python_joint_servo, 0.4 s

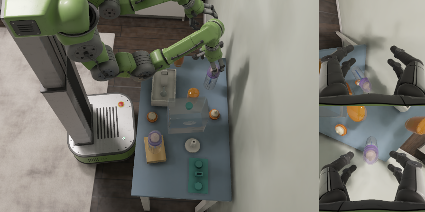R joints -13 16 29 72 129 135 33, 627 -81 222, 16 4 -99, -34 94 -2, 83, tips 19 -50 147, 18 50 147, -18 49 147, -18 -49 146. L joints -1 -17 51 76 28 -82 -159, 651 167 216, 63 -9 -77, 77 -4 63, 85, tips 19 51 146, 18 -50 147, -18 -50 147, -18 50 147. Torso joints 843. Base. Camera 286 -808 1407, 6 41 -91, 99 -12 1
right.servo_j([-0.225, 0.279, 0.512, 1.260, 2.257, 2.353, 0.572])
right.gripper.move(0.083)
right.move_thumb(0.019, -0.050, 0.147)
right.move_index(0.018, 0.050, 0.147)
right.move_middle(-0.018, 0.049, 0.147)
right.move_ring(-0.018, -0.049, 0.146)
left.servo_j([-0.023, -0.294, 0.899, 1.319, 0.493, -1.437, -2.782])
left.gripper.move(0.085)
left.move_thumb(0.019, 0.051, 0.146)
left.move_index(0.018, -0.050, 0.147)
left.move_middle(-0.018, -0.050, 0.147)
left.move_ring(-0.018, 0.050, 0.147)
torso.move(0.843)
base.move(0.000, 0.000, 0.000)

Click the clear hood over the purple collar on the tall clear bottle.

right.servo_j([-0.221, -0.040, 0.520, 1.681, 2.417, 2.107, 0.728])
right.gripper.move(0.084)
right.move_middle(-0.018, 0.051, 0.147)
right.move_ring(-0.018, -0.050, 0.146)
left.servo_j([-0.022, -0.285, 0.893, 1.311, 0.491, -1.433, -2.783])
left.move_thumb(0.019, 0.050, 0.146)
left.move_index(0.018, -0.051, 0.146)
